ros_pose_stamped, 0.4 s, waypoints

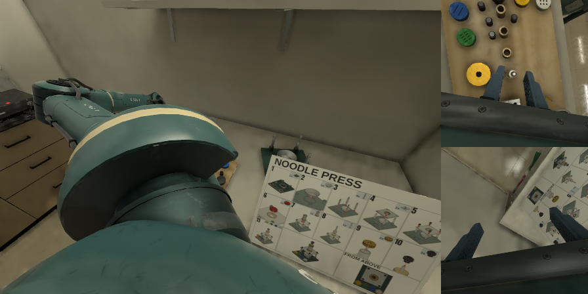R 407 -91 361, 0 0 -100, 0 100 0, 110. L 93 612 126, 18 -47 -86, -93 -38 1, 32. Base. Head 66 42. Camera 63 77 589, 30 69 -66, 92 -40 0
right_pose: {position: {x: 0.4070, y: -0.0907, z: 0.3614}, orientation: {x: 0.001, y: 1.000, z: 0.000, w: 0.000}}
right_gripper: {position: 0.1100}
left_pose: {position: {x: 0.0928, y: 0.6123, z: 0.1263}, orientation: {x: 0.802, y: -0.538, z: 0.215, w: 0.149}}
left_gripper: {position: 0.0325}
base: {forward: 0.0000, left: 0.0000, turn_left: 0.000}
head: {pan: 1.159, tilt: 0.726}

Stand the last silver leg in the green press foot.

left_pose: {position: {x: 0.0928, y: 0.6120, z: 0.0675}, orientation: {x: 0.803, y: -0.539, z: 0.210, w: 0.147}}
base: {forward: 0.0002, left: 0.0000, turn_left: 0.000}
